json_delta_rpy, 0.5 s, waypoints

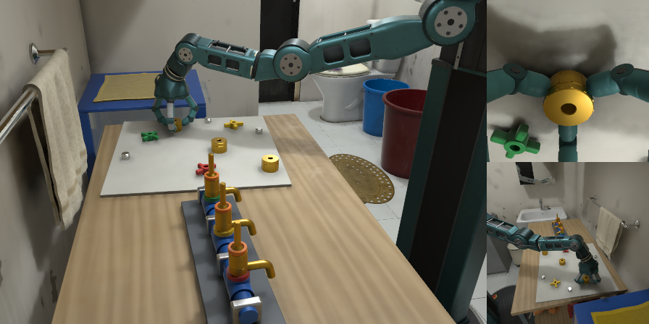R 523 -483 14, 0 0 -100, -48 88 0, 36, tips 0 -26 136, 23 13 136, -23 13 136. Base. Camera 968 602 504, -47 -75 -46, -85 53 0

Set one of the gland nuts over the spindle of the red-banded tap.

{"arm": {"position": {"x": 0.7, "y": 3.0, "z": 23.4}, "rotation": {"roll": 0.0, "pitch": 0.0, "yaw": 0.2}, "grip": 0.13, "thumb": {"thumb_x": 0.0, "thumb_y": 9.1, "thumb_z": -5.7}, "index": {"index_x": -16.1, "index_y": -9.5, "index_z": -9.9}, "middle": {"middle_x": 15.6, "middle_y": -8.8, "middle_z": -9.8}}, "base": {"forward": -0.2, "left": 0.0, "turn_left": 0.0}}
